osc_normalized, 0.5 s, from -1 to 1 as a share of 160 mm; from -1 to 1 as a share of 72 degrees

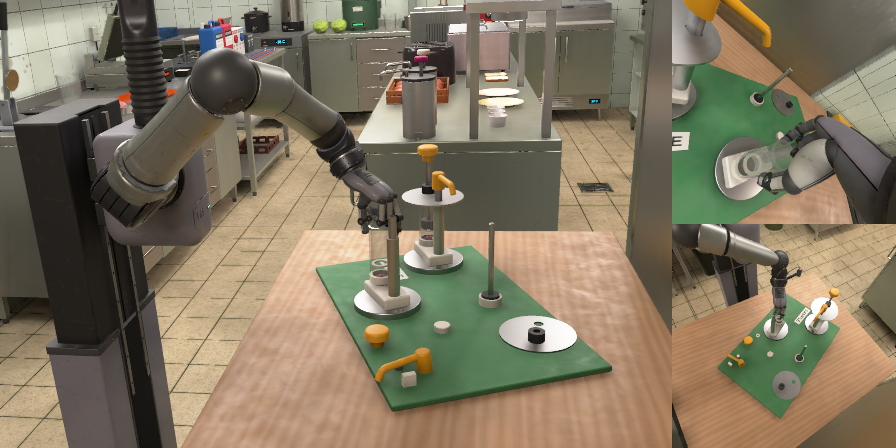R 454 -20 143, 0 0 -100, 89 -45 0, 31, tips 13 9 104, 13 69 105, 5 36 62, -8 34 55. Base. Camera 598 -1201 583, -17 93 -34, 98 17 -5

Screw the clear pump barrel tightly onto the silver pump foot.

[-0.004, 0.002, -0.001, 0.001, 0.005, 0.749, 0.24, 0.000, 0.000, 0.000, 0.000, 0.000, 0.000, 0.000, 0.000, 0.000, 0.000, 0.000, 0.000, 0.000, 0.000, 0.000]
